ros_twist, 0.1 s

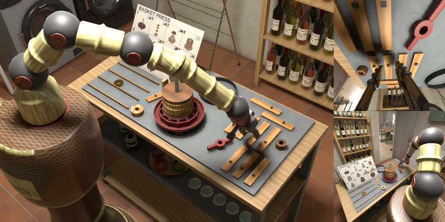R 459 -659 67, 46 -8 -89, 21 98 1, 39. Base. Camera -622 -974 1315, 59 39 -71, 49 -87 -7

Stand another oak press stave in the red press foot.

twist: {linear: {x: 0.004, y: 0.001, z: 0.001}, angular: {x: 0.00, y: 0.00, z: 0.00}}
gripper: {position: 0.039}
cmd_vel: {linear: {x: 0.000, y: 0.000}, angular: {z: 0.00}}
